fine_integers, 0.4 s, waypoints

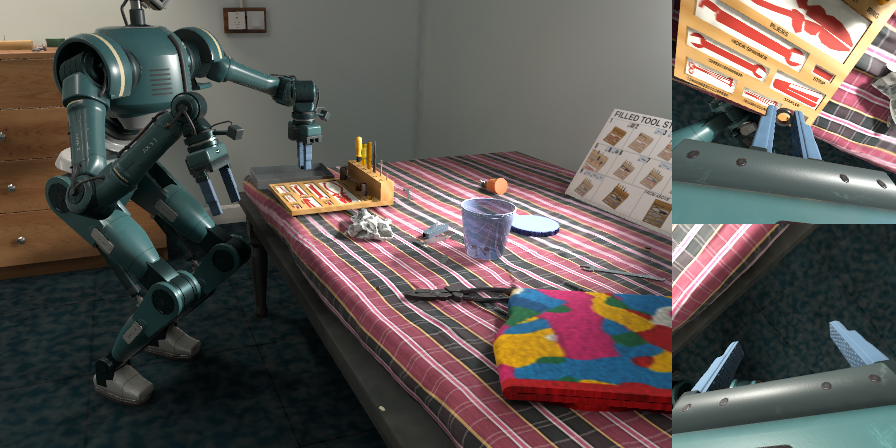R 454 -316 178, 34 0 -94, 22 -97 8, 110. L 406 204 131, 0 0 -100, 81 -59 0, 20. Base. Camera 1107 -1369 575, -34 88 -34, 93 36 0
45371,-31581,17793,30340,3534,5350,11000,40576,20386,13141,-27995,-14256,31,2049,0,0,0

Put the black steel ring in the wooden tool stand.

45363,-31568,17808,30347,3540,5358,11000,54739,25161,9598,-29302,-11537,-17,48,-11,-1,2
